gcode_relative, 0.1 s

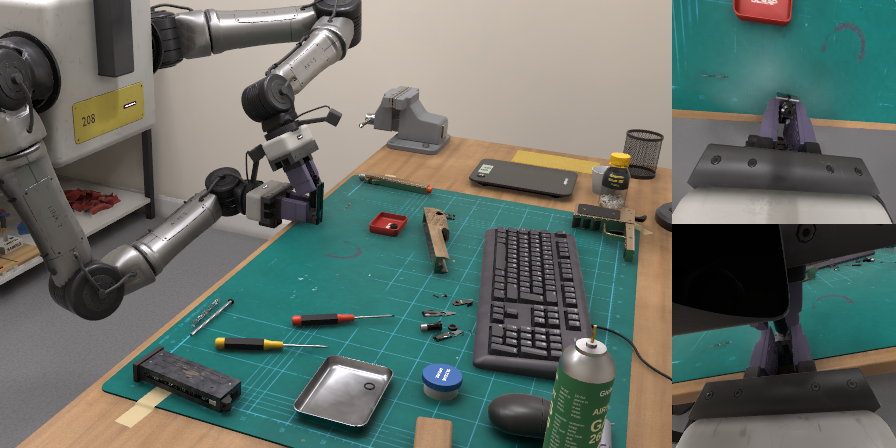R 427 110 22, 100 -9 0, -9 -100 0, 20. L 430 110 70, 50 -4 -86, -9 -100 -1, 16. Base. Camera 919 -1139 554, -30 87 -38, 94 34 5

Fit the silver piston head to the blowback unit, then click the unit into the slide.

T1 G91 G1 X0.0 Y0.0 Z0.0 A0.0 B0.0 C0.0 S8.9
T2 G91 G1 X0.0 Y0.0 Z-0.5 A0.0 B0.0 C0.0 S7.2
